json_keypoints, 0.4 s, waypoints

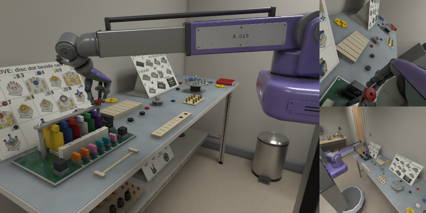R 715 113 144, 1 2 -100, -31 -95 -2, 24, tips 14 25 123, 24 63 123, 6 65 123, -8 29 65, -18 31 57. Base. Camera 236 813 394, 30 -90 -32, -95 -32 2
{"arm": {"points": [714.7, 110.2, 263.6, 722.2, 134.0, 144.2, 708.5, 91.9, 143.1], "thumb": [13.6, 24.7, 122.5], "index": [24.1, 63.2, 122.9], "middle": [6.0, 64.9, 122.9], "ring": [-8.3, 28.9, 64.5], "little": [-17.9, 30.9, 56.9]}, "base": [0.0, 0.0, 0.000]}

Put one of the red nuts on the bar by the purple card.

{"arm": {"points": [716.8, 109.8, 265.6, 701.5, 138.3, 146.6, 728.9, 88.7, 144.7], "thumb": [14.6, 20.2, 121.7], "index": [24.2, 71.6, 123.0], "middle": [6.0, 72.0, 122.9], "ring": [-8.2, 29.2, 72.3], "little": [-17.9, 31.3, 63.7]}, "base": [0.0, 0.1, 0.000]}
